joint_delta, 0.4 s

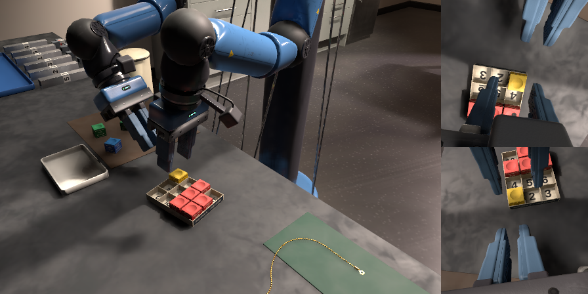R joints -29 34 58 38 -81 104, 529 196 60, -14 63 -77, 98 22 0, 14. L joints 14 17 95 13 -112 -86, 526 275 66, 4 -20 -98, -98 -21 0, 40. Torso joints 673. Camera 789 715 418, -54 -64 -55, -77 64 0

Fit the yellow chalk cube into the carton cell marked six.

R500501499500500499500 L497482473496543492500
